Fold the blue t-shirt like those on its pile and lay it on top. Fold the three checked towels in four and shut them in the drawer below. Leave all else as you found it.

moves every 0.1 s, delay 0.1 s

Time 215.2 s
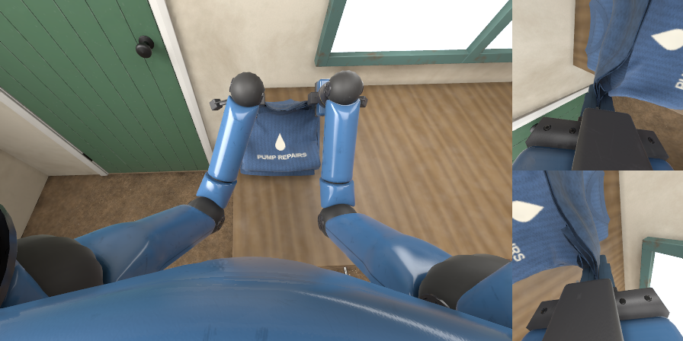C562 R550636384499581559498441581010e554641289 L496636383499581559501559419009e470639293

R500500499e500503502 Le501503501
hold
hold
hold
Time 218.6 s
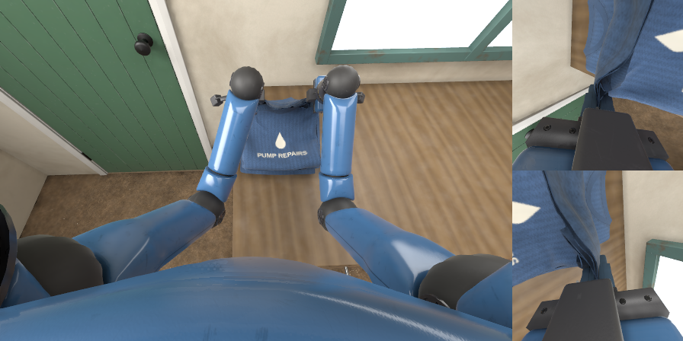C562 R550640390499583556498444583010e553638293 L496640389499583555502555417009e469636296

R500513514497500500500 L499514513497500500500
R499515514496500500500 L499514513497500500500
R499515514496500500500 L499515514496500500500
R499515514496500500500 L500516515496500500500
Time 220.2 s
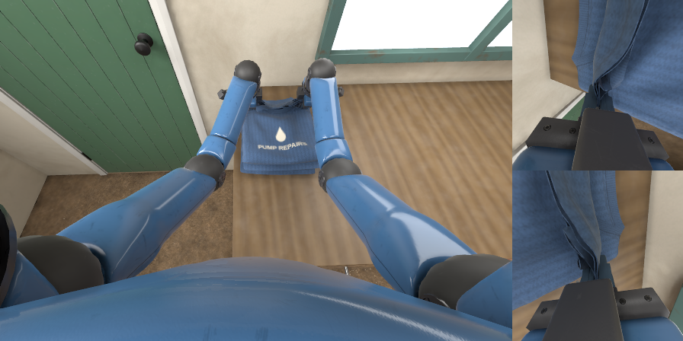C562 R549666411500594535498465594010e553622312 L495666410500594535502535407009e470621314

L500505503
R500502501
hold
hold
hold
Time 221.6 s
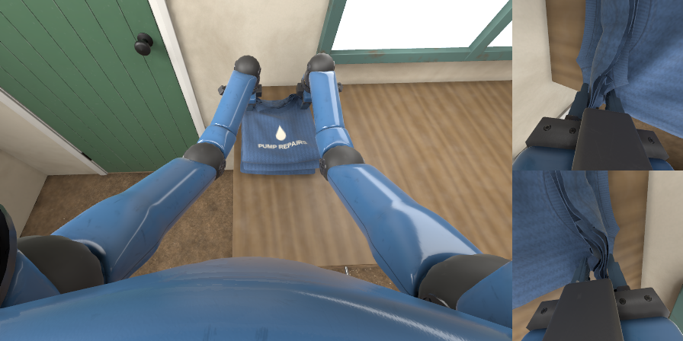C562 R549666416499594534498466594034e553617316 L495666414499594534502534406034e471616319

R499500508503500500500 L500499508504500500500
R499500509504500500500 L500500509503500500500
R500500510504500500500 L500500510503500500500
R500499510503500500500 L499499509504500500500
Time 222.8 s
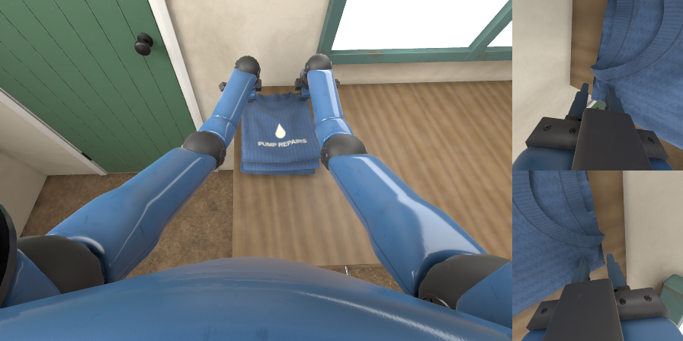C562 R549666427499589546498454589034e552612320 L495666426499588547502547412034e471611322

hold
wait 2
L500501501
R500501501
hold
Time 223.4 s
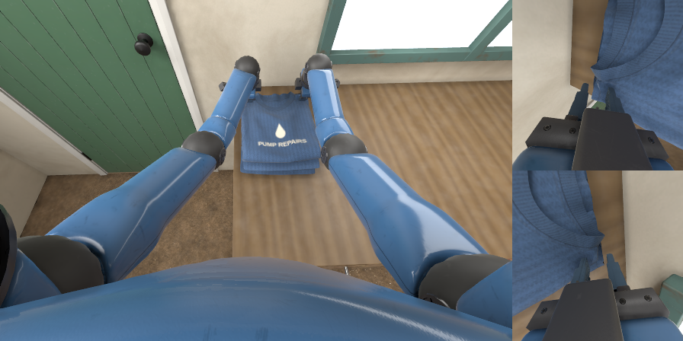C562 R549666427499589546498454589034e553611320 L495666426499588547502547412034e471611322

hold
hold
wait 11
R500496500 L500496501
R500491500 L500492501
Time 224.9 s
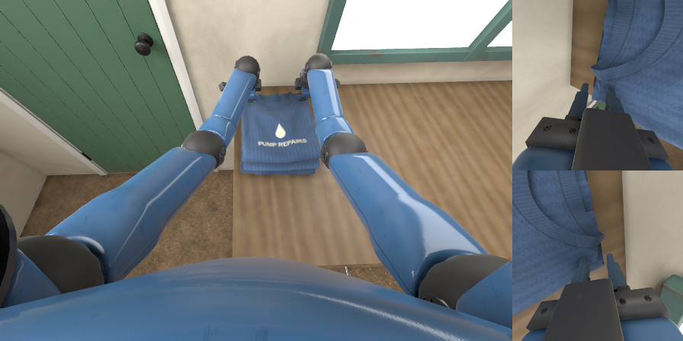C562 R549666427499589546498454589034e553611320 L495666426499588547502547412034e471611322

R500488500 L500488500
R500487499 L500487499
R500486499 L500486499
R500487499 L500486499
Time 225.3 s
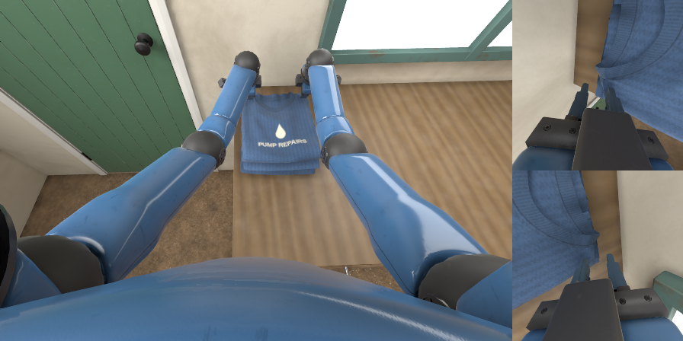C562 R549661427499589546498454589034e553611320 L495661426499588547502547412034e471611322

R500488499 L500487499
R500489499 L500489498
R500491496 L500491497
R500493493 L500494493499500500500
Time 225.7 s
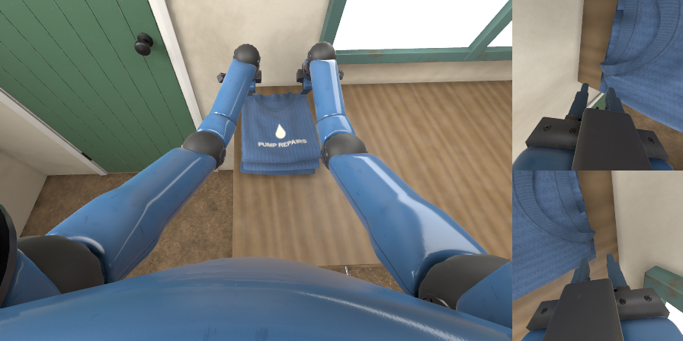C562 R549656427499589546498454589034e553612320 L495656425499588547502547412034e471612322

R500494487499500500500 L501494487
R500494482 L501494481499500500500
R500495476499500500500 L501495476499500500500
R501496470 L501496471499500500500
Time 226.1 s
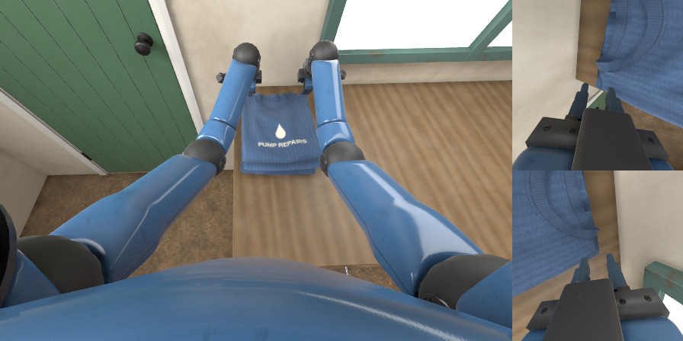C562 R549653420499589546498454589034e553619314 L495653419499589546502546411034e471618317

R501496465499500500500 L501496465498500500500
R501496462498500500500 L501496461
R501497459 L501497459
R501498458 L501498458499500500500
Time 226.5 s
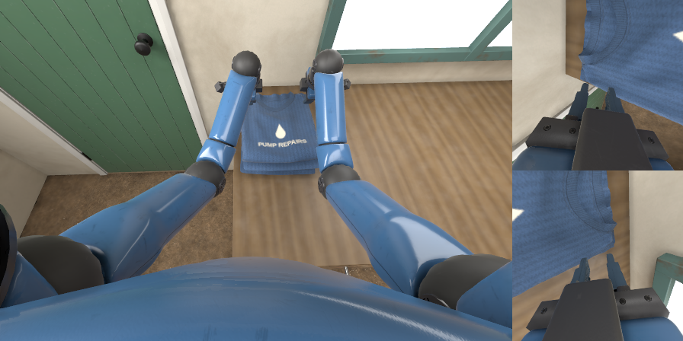C562 R549651405499590544498456590034e553631303 L495652403500590544502544410034e470629306

R501499457499500500500 L501498458
R501499458 L501499458
R501499460498500500500 L501500460498500501500
R501499463 L501500463
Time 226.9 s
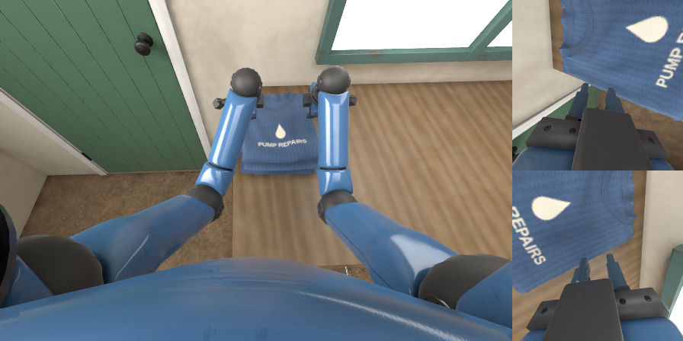C562 R550651386499590543498457590034e553640291 L496651385500590544502544410034e468638294

R501500467 L501500467499500500500
R501501472 L501500472
R500500483499500500500 L501500483
R500500495 L500500495
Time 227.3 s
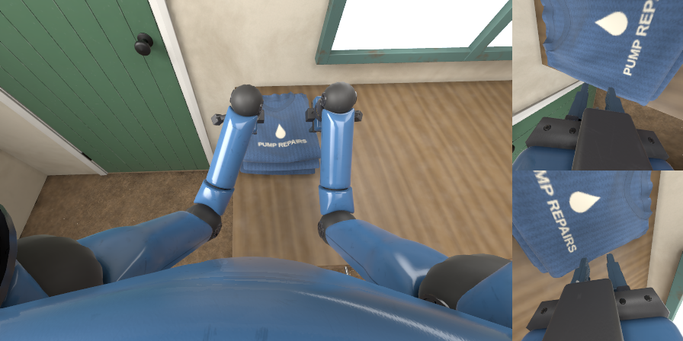C562 R550651373499591543498457590034e554644283 L496651371499590543502543410034e467642287

hold
hold
hold
hold
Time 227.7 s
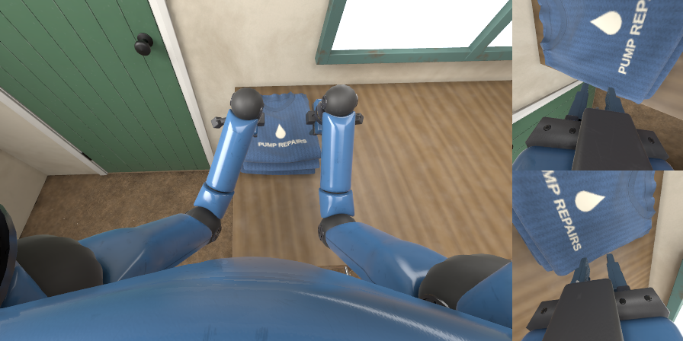C562 R550651372499591542498458591034e554644283 L496651371499591542502542409034e467642287

R500499499 L500499499
R500499499 L500498499
R500499499
hold
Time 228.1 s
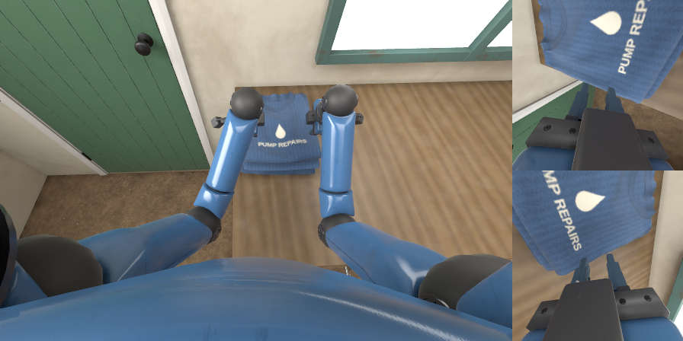C562 R550650372499591542498458591034e554644283 L496650371499591542502542409034e467642287

hold
hold
B497496497
B491489491
B483480484
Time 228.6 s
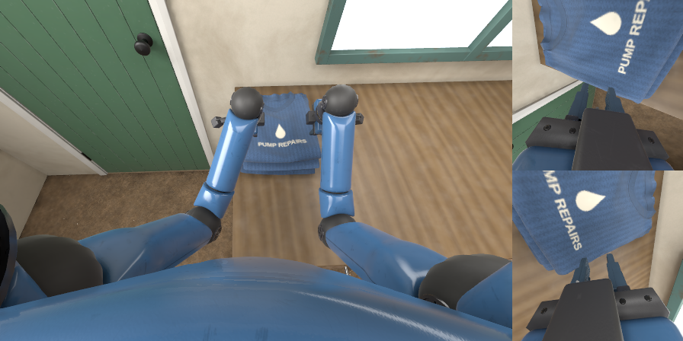C562 R551651372500591542498458591034e556644281 L497651371500591542502542409034e469642286

B477473479
B472468474
B470465471
B468464470
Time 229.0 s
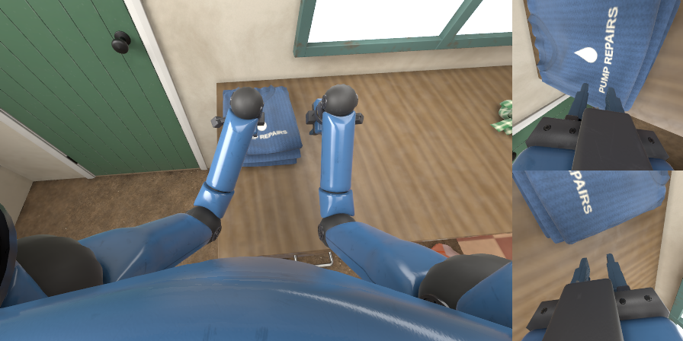C562 R550650372499591542498458591034e556644280 L496650371499591542502542409034e469642286

B468464470
B470466471
B473469474
B478474478
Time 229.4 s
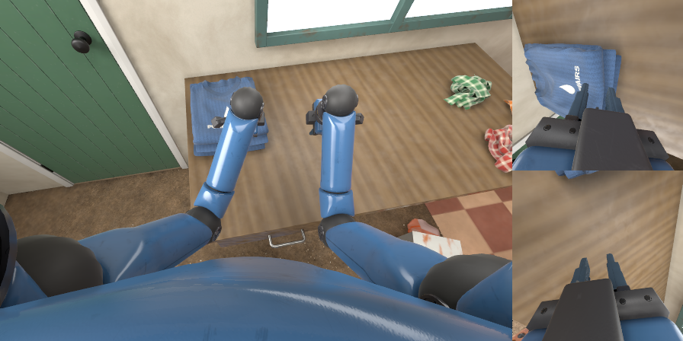C562 R550650372499591542498458591034e555644281 L496650371499591542502542409034e469642286

B483480484
B489488489
B496495495
B503497497
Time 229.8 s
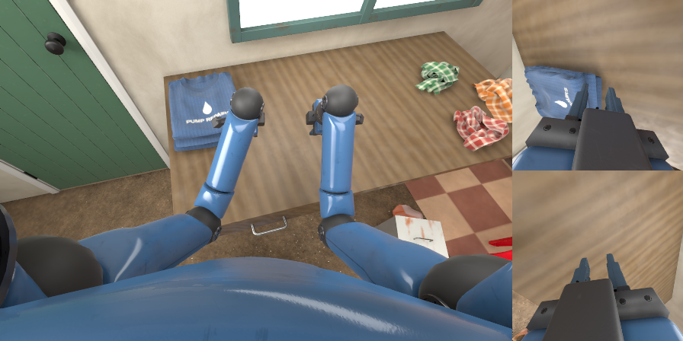C562 R550650372499591542498458591034e553644284 L496650371499590543502543410034e466642288

B507493493
B511487487
B515481481
B519475476
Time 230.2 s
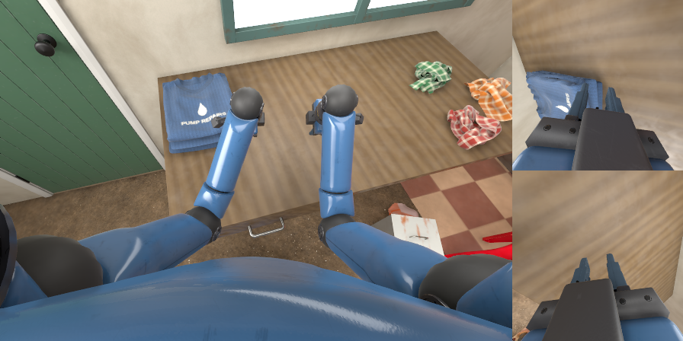C562 R551650372500591542498458591034e557644283 L497650371500591542502542409034e470642288

B523470471
B526467468
B528464464
B530461461
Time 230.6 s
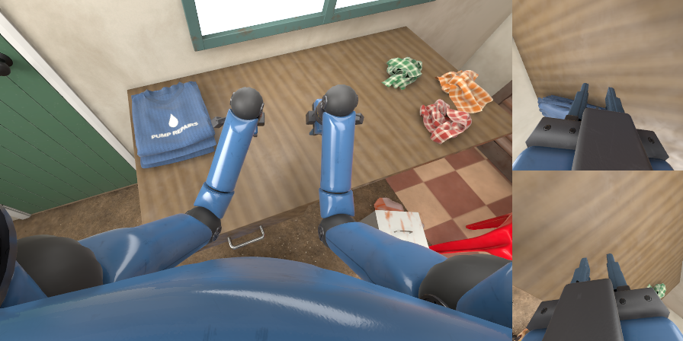C562 R550650372499591542498458591034e557644284 L496650371499591542502542409034e470642289

B533458459
B534456457
B535455455
B535455455
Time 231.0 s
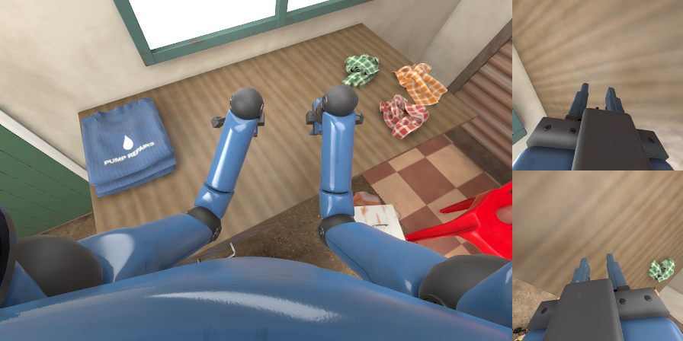C562 R550650372499591542498458591034e557644284 L496650371499591542502542409034e471642289

B535455456
B534456457
B533458458
B530461460
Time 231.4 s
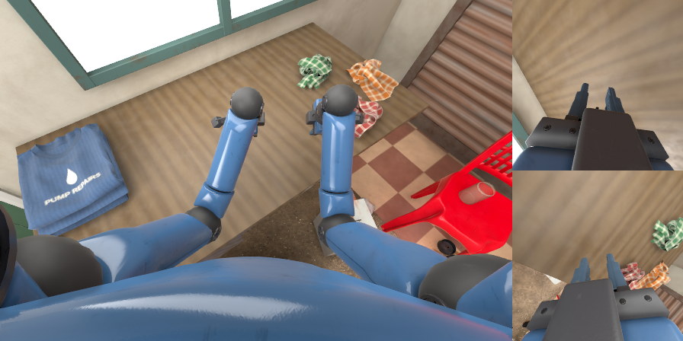C562 R550650372499591542498458591034e557644284 L496651371499591542502542409034e470642289

B528464464
B526468468
B523472472
B519476476
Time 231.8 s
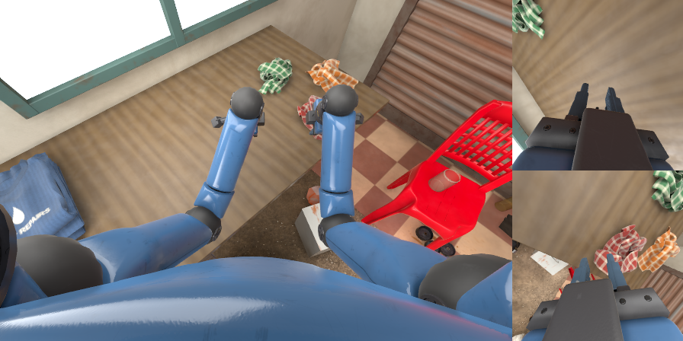C562 R550651372499591542498458591034e555644283 L496651371499591542502542409034e469642288

B515481481
B511487486
B507492491
hold
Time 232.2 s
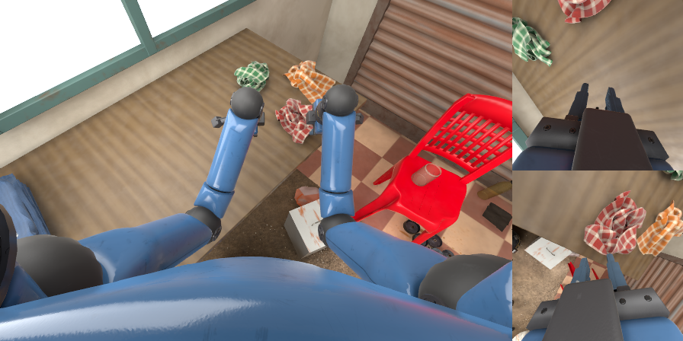C562 R550651372499591542498458591034e553644283 L496651371499591542502542409034e467642287

hold
hold
hold
hold
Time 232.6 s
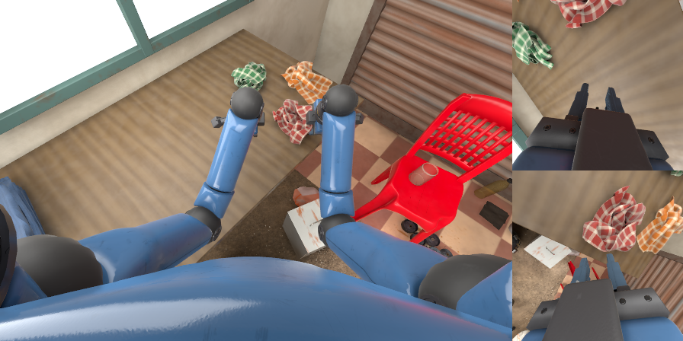C562 R550650372499591542498458591034e554644283 L496650371499591542502542409034e467642287

R501501500500500501500
R502502498500501504500
R503503496500502507500
R504504495501503509500
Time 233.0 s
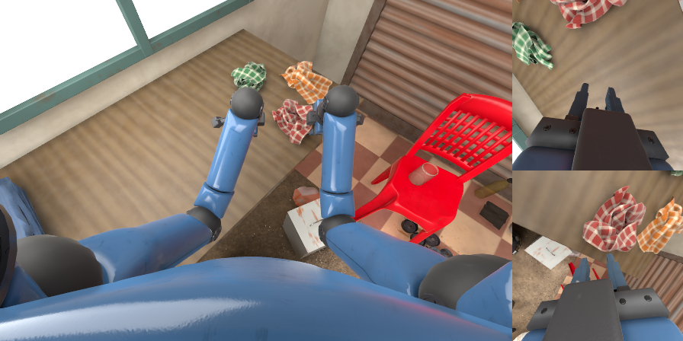C562 R551651371496591542501458591034e555645281 L496651371499591542502542409034e467642287

R505505494501504511500
R505507494500504512500
R505508495500504513500
R504509495501505515500
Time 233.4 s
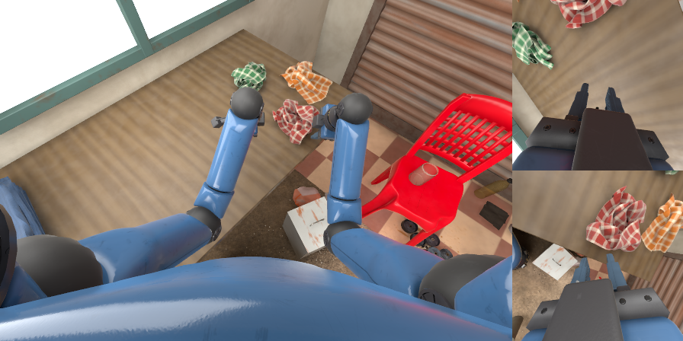C562 R553654369483589543513459590034e558647277 L496650371499591542502542409034e467642287

R503509495501505516500
R503510495501505516500
R503511496500505517500
R501512498500505517500
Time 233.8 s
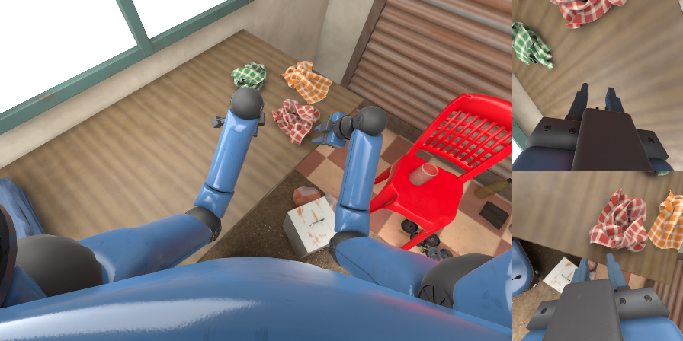C562 R554658367466582546530463588034e561649270 L496650371499591542502542409034e467642287

R500512500500506517500
R499513500499505516500
R498513500497504514500
R497513501496504513500
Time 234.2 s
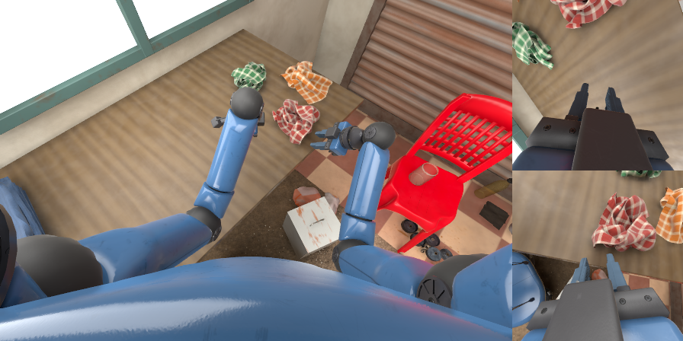C562 R554664367450572549545473585034e562650267 L496650371499591542502542409034e467642287

R497513502496504512500
R497514502496503511500
R497513502496503511500
R497512503497503510500
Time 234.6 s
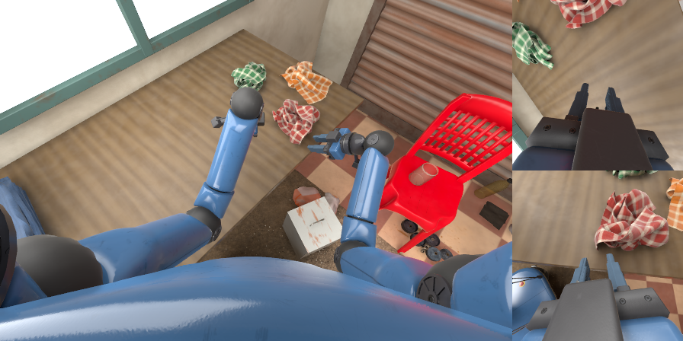C562 R553670368440565547553488584034e563650266 L496650371499591542502542409034e467642287

R496511503497503509500
R496509503497502508500
R497507502498502506500
R498504501
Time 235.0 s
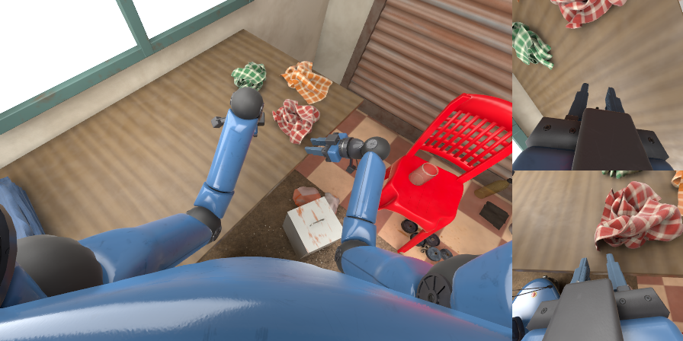C562 R551674369434558547557499582034e564649267 L496650371499591542502542409034e467642287

R499501500500500501500
R500500500
hold
R499500501
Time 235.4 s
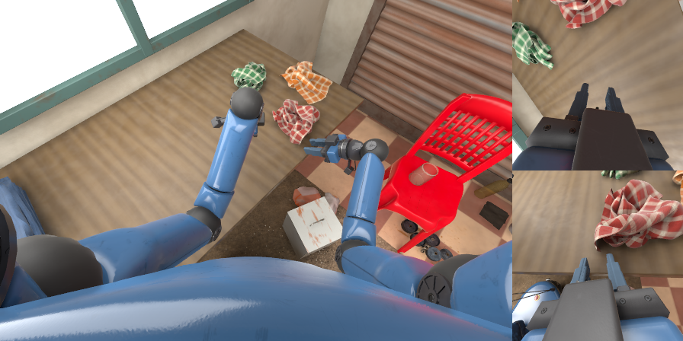C562 R551675370433557547557500582034e564649267 L496650371499591542502542409034e467642287

R495500503
R491501506
R487502509
R485502510
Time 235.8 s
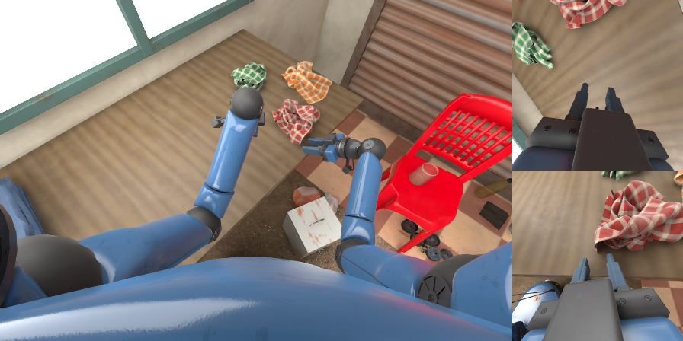C562 R548676372433557547557500582034e563649268 L496650371499591542502542409034e467642287

R484503511
R485503511
R486502509
R489501507
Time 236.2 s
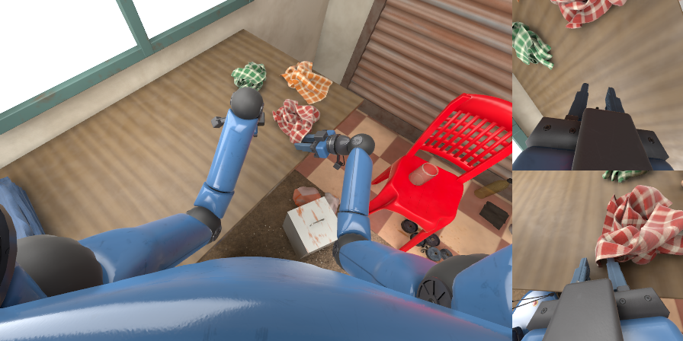C562 R541677376433557547557500582034e562648271 L496650371499591542502542409034e467642287

R494501503
hold
hold
hold
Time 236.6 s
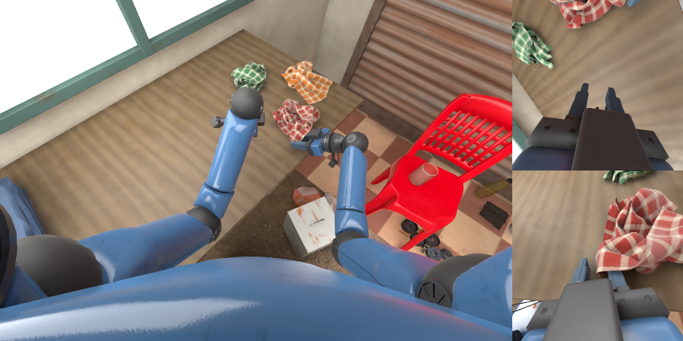C562 R539678378433557547557500582034e562648272 L496650371499591542502542409034e467642287

hold
R500500500500500500491
hold
R500499500
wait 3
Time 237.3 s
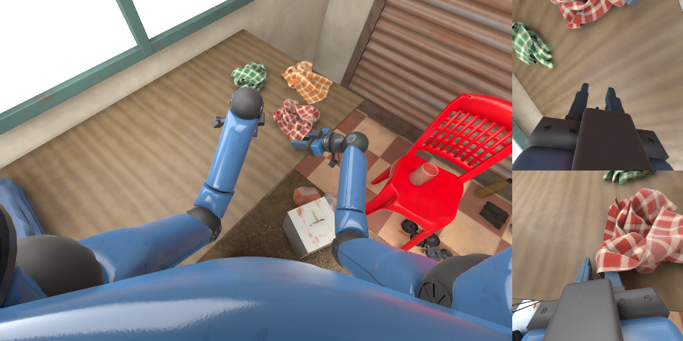C562 R539677378433557547557500582025e562648272 L496650371499591542502542409034e467642287

R500500500500500500488
hold
hold
R500499500
R500499500500500500493
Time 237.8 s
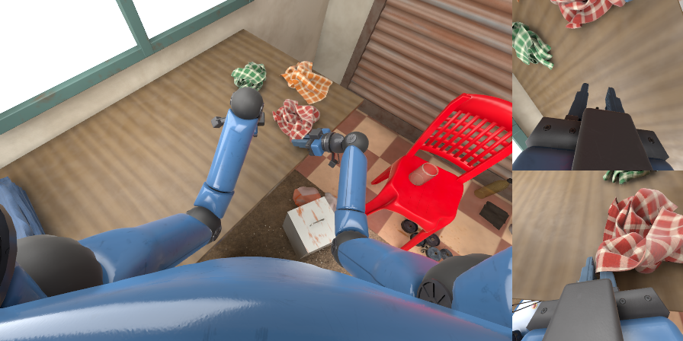C562 R539678378433557547557500582013e562648272 L496650371499591542502542409034e467642287

hold
hold
hold
hold
R500499500
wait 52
R499500499
hold
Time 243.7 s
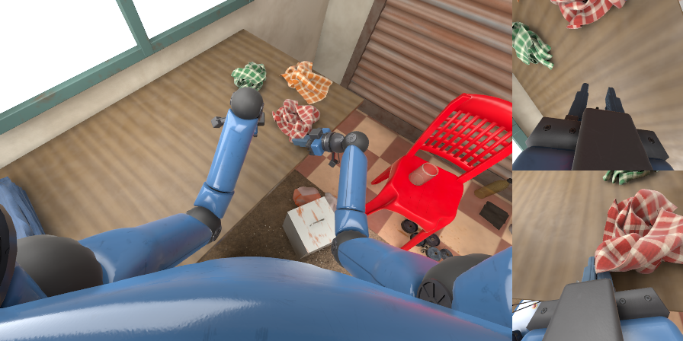C562 R539677378433557547557500582006e562648272 L496650371499591542502542409034e467642287

hold
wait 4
R500498500 L500498500
R500495500e500495500 L500495500e500495500
R500490500e500489500 L500490500e500490499
